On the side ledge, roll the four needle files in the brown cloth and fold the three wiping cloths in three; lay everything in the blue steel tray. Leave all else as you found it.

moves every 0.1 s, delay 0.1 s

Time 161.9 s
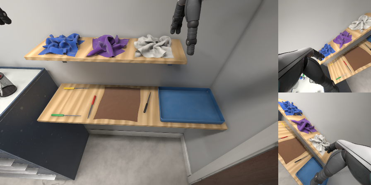C547 R526537330500600500488500599096t515488623i521606624m504606625e598512295 L422524314500600500511500401096t515512623i521394624m504394625e374512251

hold
B503504496
B509515487
B518528476
B525539467
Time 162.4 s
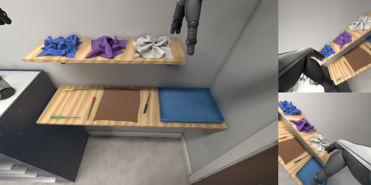C547 R526537331500600500488500599096t515488623i521606624m504606625e598512296 L422524314500600500512500401096t515512623i521394624m504394625e374512250

B529544463
B528543464
B523535469
B515524479
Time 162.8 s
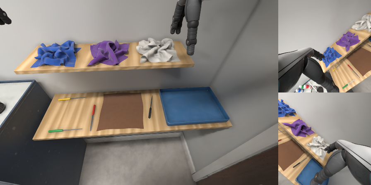C547 R526537330500600500488500599096t515488623i521606624m504606625e600512295 L422525314500600500512500401096t515512623i521394624m504394625e376512249

B507510491
hold
hold
hold
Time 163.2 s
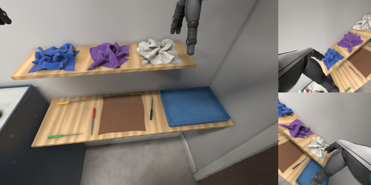C547 R526537330500600500488500599096t515488623i521606624m504606625e598512295 L422525314500600500511500401096t515512623i521394624m504394625e374512251

hold
hold
hold
hold
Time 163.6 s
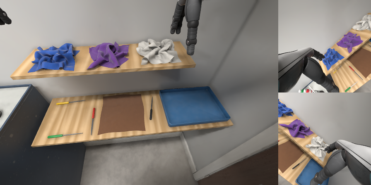C547 R526537330500600500488500599096t515488623i521606624m504606625e598512295 L422525314500600500512500401096t515512623i521394624m504394625e374512251

hold
hold
hold
R499501499
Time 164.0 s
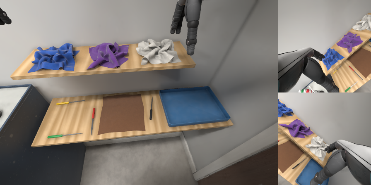C547 R526537330500600500488500599096t515488623i521606624m504606625e598512295 L422524314500600500512500401096t515512623i521394624m504394625e374512251

R497502498498500502500
R494504496496499505500
R491507494494499508500e504502498
R488509492493499510500e505503498
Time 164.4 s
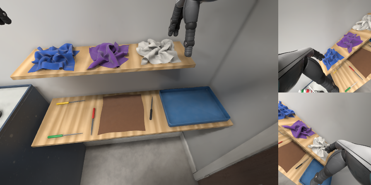C547 R524538329495600496487503599096t515488623i521606624m504606625e598512296 L422524314500600500512500401096t515512623i521394624m504394625e374512251

R485509489491499513500e507506498
R482509485488499516500e507508498
R479508482485500518500e507508498
R477506480482501521500e508510498
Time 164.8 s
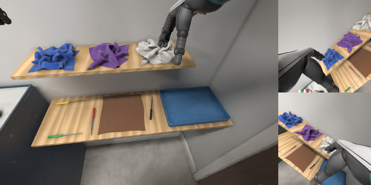C547 R516541323476595481484515598096t515488623i521606624m504606625e600514295 L422524314500600500512500401096t515512623i521394624m504394625e374512251

R476502478479502524500e509511497
R475497477477504526500e512511495
R474491477474506528500e511511495
R475484479470508529500e511512495
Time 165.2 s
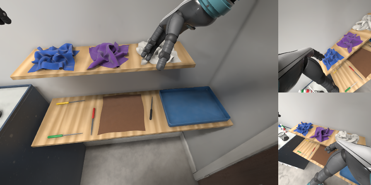C547 R504541313445571457479538590096t515488623i521606624m504606625e604518294 L422524314500600500511500401096t515512623i521394624m504394625e374512251

R477477483466511531500e511512494
R479471489462514531500e509512495
R482466496457516531500e509514496
R486463505452518531500e506513497
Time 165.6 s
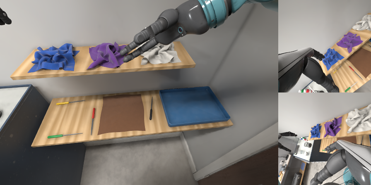C547 R494528306417514447469568566096t515488623i521606624m504606625e608523292 L422524314500600500512500401096t515512623i521394624m504394625e374512251

R489463514447519530500e505511498
R493469522441519529500e503509499
R495477529436518527500e500509503
R496488533433516525500
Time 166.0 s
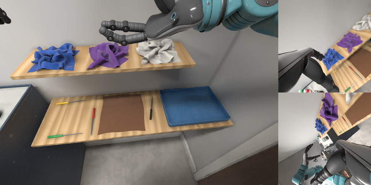C547 R489511314416448489446583513096t515488623i521606624m504606625e610527291 L422524314500600500511500401096t515512623i521394624m504394625e374512251

R497500533432514523500
R497513531433512522500
R497522527435511521500e489504510
R498530523436511520500e489501509
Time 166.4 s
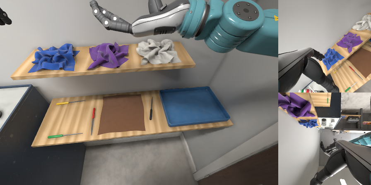C547 R489513331440449561420544458096t515488623i521606624m504606625e607530294 L422525315500600500512500401096t515512623i521394624m504394625e374512251

R499537519437512520500e489502509
R500543513438514520500e489502509
R502549507440516520500e488502509
R503551502443518519500e489503509
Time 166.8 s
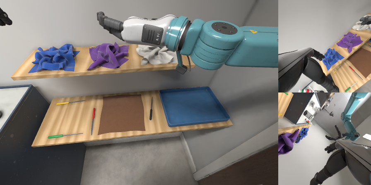C547 R489532339462509592409478465096t515488623i521606624m504606625e603532298 L422525315500600500512500401096t515512623i521394624m504394625e374512252

R506552498447520517500e489504508
R508551493451522516500e487504508
R511550487454525514500e488503508
R513548485458527512500e488504508
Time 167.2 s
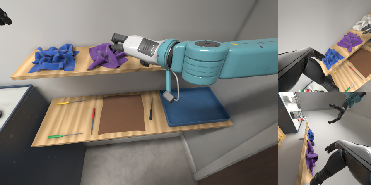C547 R493556336478567571417449522096t515488623i521606624m504606625e598533301 L422524314500600500512500401096t515512623i521394624m504394625e374512251

R515543483463528510500e489503507
R517540481468528508500e489501506
R519535480472528506500e489501505
R520531480476528504500e489503505
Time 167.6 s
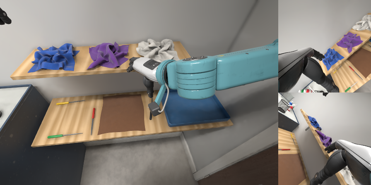C547 R500575328488593535444464575096t515488623i521606624m504606625e593535304 L422525315500600500511500401096t515512623i521394624m504394625e374512251

R520528481480527502500e491503506
R520523482484525501500e492502505
R520518484487523499500e491502504
R519514485490521498500e493502504
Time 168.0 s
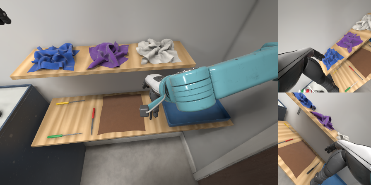C547 R508585319492599514474485595096t515488623i521606624m504606625e590536306 L422524314500600500512500401096t515512623i521394624m504394625e374512251

R517512486493518498500e492502503
R515510489495515498500e495502503
R513508491496513498500e494501502
R511506493497511498500
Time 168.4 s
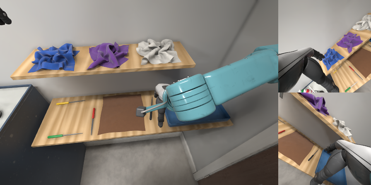C547 R516591313497600503504497600096t515488623i521606624m504606625e587537307 L422524314500600500512500401096t515512623i521394624m504394625e374512251

R508503494498508498500
R506502496498505498500
R503501498499503499500
hold
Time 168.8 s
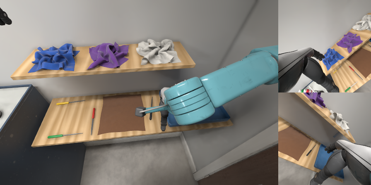C547 R520593311500600500514500599096t515488623i521606624m504606625e586538308 L422525315500600500512500401096t515512623i521394624m504394625e374512251

R500500500
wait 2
L497509498t500497501i500503501m500504500
L493520496t500491501i500509501m500509500
L489531494t500489501i500511501m500512500
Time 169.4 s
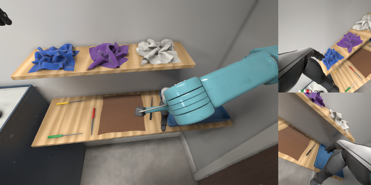C547 R520593311500600500515500599096t515488623i521606624m504606625e585538308 L422525314500600500511500401096t515512623i521394624m504394625e373513251

L486538494t500489500i500512500m500512500
L485542495t500489500i500511500m500512500
L485542496t500488500i500511500m500512500
L486542496t500487500i500512500m500512500
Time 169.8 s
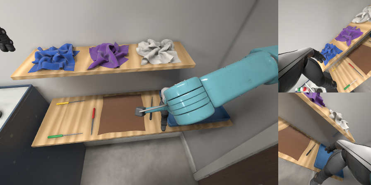C547 R520593311500600500515500599096t515488623i521606624m504606625e586538308 L416541312500600500512500401074t515498624i521410625m504409625e368522244

L486542497t500488500i500511500m500512500
L486542498t500489500i500511500m500511500
L485541499t500497500i500502500m500501500
L485541500t501486498i500509498m500504499
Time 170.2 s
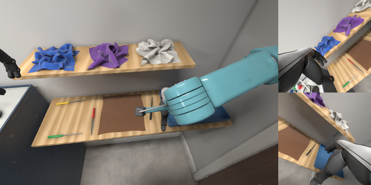C547 R520593311500600500515500599096t515488623i521606624m504606625e586538308 L410559311500600500512500401045t515484624i521423626m504424625e364531235

L485541502t500499500i500502500m500502500
L486542504t500495499i500506499m500504499
L485541506t501485497i500512498m500508499
L485541508t499501500i500499500m500501500
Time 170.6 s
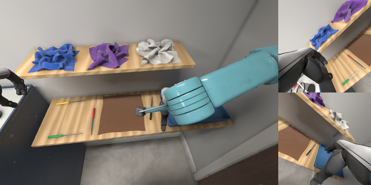C547 R520593311500600500515500599096t515488623i521606624m504606625e586538308 L404576312500600500512500401035t516478624i521429625m504427625e363536229

L485540508m500499501
L488532507t499510502
L492522505
L496511503
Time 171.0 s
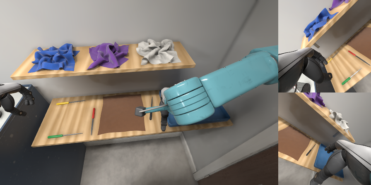C547 R520593311500600500515500599096t515488623i521606624m504606625e586538308 L398592315500600499512499401034t515477624i521429625m504428625e363539227

hold
hold
hold
R500502500 L500501500
R500507500e501520501 L500507501e500507501
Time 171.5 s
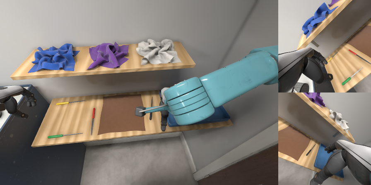C547 R520593311500600500515500599096t515488623i521606624m504606625e585538308 L397595315500600500512500401036t515479624i521428625m504428625e363540228

R500514500e500538502 L500514501e500517501
R500521501e500547503 L500521501e499524501
R500525501e499548502 L500526500e499526501
R500527500e498540503 L500527500e499525501
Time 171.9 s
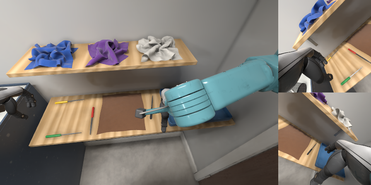C547 R520593310500600500515500599096t515488623i521606624m504606625e586546307 L397596314500600500512500401037t515479624i521428625m504428625e363540227

R500527501499500499500e498531504 L500525499e499523501
R499524502e498524505 L500520500500500500500e499521501
R499524502498500500500e499523504 L500520500e499520502
R500523502e500522505 L500519500e499519502
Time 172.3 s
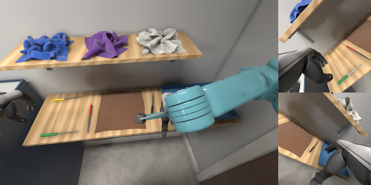C547 R520595307500600499515501599096t515488623i521606624m504606625e585552306 L397597312500600500512500401037t515479624i521428625m504428625e363542225

R500525503498500500500e500525505 L500520500e499521501
R500526503498500500500e499527505 L500521501e499521501
R500528503498500500500e499527505 L500523500e499521501
R500529502498500499500e499527506 L500521500e499520501
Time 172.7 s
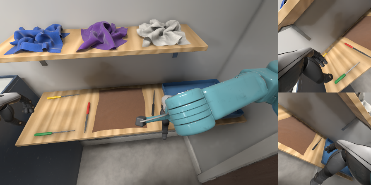C547 R520597305500600496515504599096t515488623i521606624m504606625e586553305 L398597308500600499512499401037t515479624i521428625m504428625e363541221

R500527502498500499500e498527506 L500520499e499518500
R499520502498500500500e498523506 L500515499e499516500
R500512501e499515505 L500508500e500510499
hold
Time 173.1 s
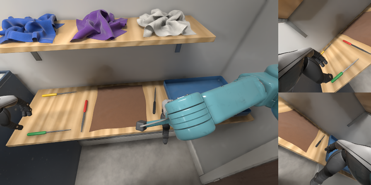C547 R521598302501600493515507599096t515488623i521606624m504606625e585554304 L398596305500600500512500401037t515479624i521428625m504428625e363539218

L500501499500500500500
hold
hold
R500501501
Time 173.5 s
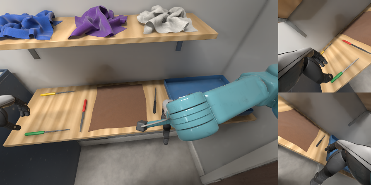C547 R521597302501600493515507599096t515488623i521606624m504606625e585554304 L398594304500600500512500401037t515479624i521428625m504428625e363538217

R499501503500502500500t500505501i500495501m500495500 L500502500
R498502507501506500500t500510501i500490501m500489500e494497503 L500504500
R496503513501510500500t500511501i500488501m500488500e491493505 L500507501
R494504519502513499500t500513500i500488500m500488500e487490507 L500510501
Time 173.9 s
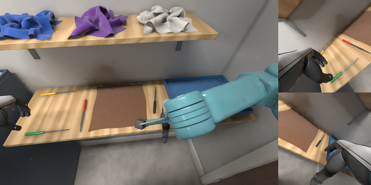C547 R521598303501600493518507598093t515493624i521600625m504602625e585554304 L398595304500600500512500401037t515479624i521428625m504428625e363539217

R494504521502516499500t500512500i500489500m500488500e485490507 L499512500
R494504521502517500500t500512500i500489500m500488500e484491506 L499512500
R495505521503517500500t500513500i500489500m500488500e485492505 L499511501
R496505520503517499500t500512500i500488500m500488500e484493505 L500511501
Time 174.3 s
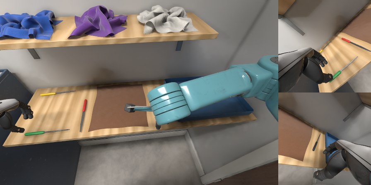C547 R518599311500600495539504592064t515507624i521586626m504586625e579550307 L398599304500600500512500401037t515479624i521428625m504428625e363540218

R496505519502517499500t500511500i500489500m500488500e484494505 L500510500
R497505518502517500500t500501500i500498500m500499500e485494504 L500509500
R497504517502517500500t501512498i500491498m500496499e486494503 L500508501
R498504515502517500500t500501500i500498500m500498500e486496502 L500507500
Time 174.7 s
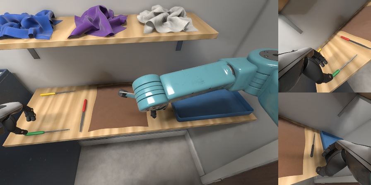C547 R517601319500600499561501579039t515519624i521573626m504574625e572547309 L398604304500600500512500401037t515479624i521428625m504428625e363541218

R499505515501517500500i500499500m500499500e487494502 L500507500
R500505516500517500500t500510498i500493499m500495499e487490503 L500506500
R500504516500517500500t499500500i500501500m500499500e487489503 L500505500
R500503515500517500500t500507499i500495499m500497499e487490502 L499505500
